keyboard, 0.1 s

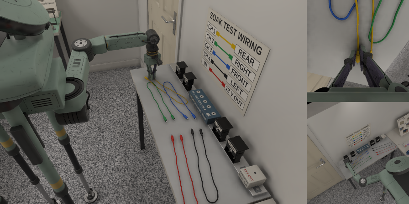R -10 737 1080, 0 100 1, -83 0 -56, 10. Base. Camera 756, 0 66 75, 100 1 0

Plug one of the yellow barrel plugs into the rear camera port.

> r14 x10
